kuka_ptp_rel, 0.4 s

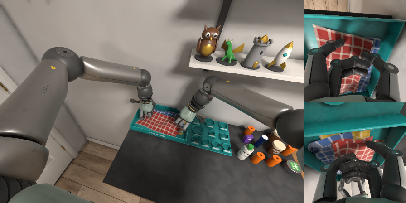R joints 82 10 -96 60 -66 15 -39, 609 31 42, -9 38 -92, -100 -3 8, 0, tips 0 -8 137, 23 33 146, 0 -20 106, -23 -21 107. L joints 98 30 -123 84 -55 0 -35, 640 215 31, 21 0 -98, 98 -1 21, 0, tips 0 22 137, 23 -32 146, 0 20 110, -23 20 110. Torso joints 790. Base. Camera 135 26 651, 69 22 -69, 31 -95 0

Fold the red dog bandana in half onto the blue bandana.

R: PTP_REL {A1 -0.18, A2 0.00, A3 -0.05, A4 0.01, A5 0.15, A6 -0.12, A7 -0.02}
